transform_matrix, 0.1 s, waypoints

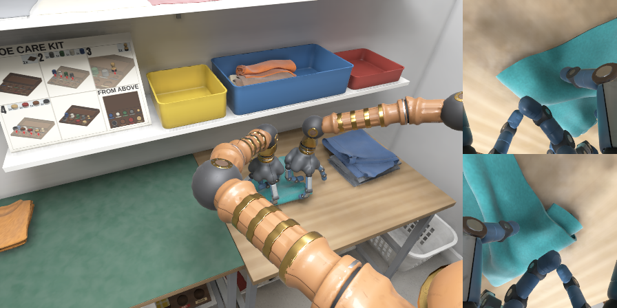R 796 -29 55, 2 11 -99, -100 2 -1, 95, tips 0 -57 179, 139 0 161, 0 58 178, 22 0 137. L 808 93 55, 2 -10 -99, 100 -3 2, 94, tips 0 57 179, 140 0 161, 0 -57 179, 23 0 138. Base. Camera 85 512 920, 72 -27 -64, -35 -94 1
right matrix: -0.023 -1.000 0.016 0.796 -0.994 0.025 0.107 -0.029 -0.108 -0.014 -0.994 0.055; gripper: 0.095; thumb: 0.000 -0.057 0.179; index: 0.139 0.000 0.161; middle: 0.000 0.058 0.178; ring: 0.022 0.000 0.137
left matrix: 0.027 0.999 0.020 0.808 0.994 -0.025 -0.103 0.093 -0.103 0.023 -0.994 0.055; gripper: 0.094; thumb: 0.000 0.057 0.179; index: 0.140 0.000 0.161; middle: 0.000 -0.057 0.179; ring: 0.023 0.000 0.138
base: 0.000 0.000 0.000

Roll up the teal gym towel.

right matrix: -0.023 -1.000 0.008 0.796 -0.994 0.023 0.104 -0.029 -0.104 -0.005 -0.995 0.023; index: 0.140 0.000 0.160; ring: 0.022 0.000 0.138
left matrix: 0.028 0.999 0.034 0.808 0.995 -0.024 -0.101 0.093 -0.100 0.037 -0.994 0.022; gripper: 0.095; thumb: 0.000 0.056 0.179
base: 0.000 -0.001 0.000
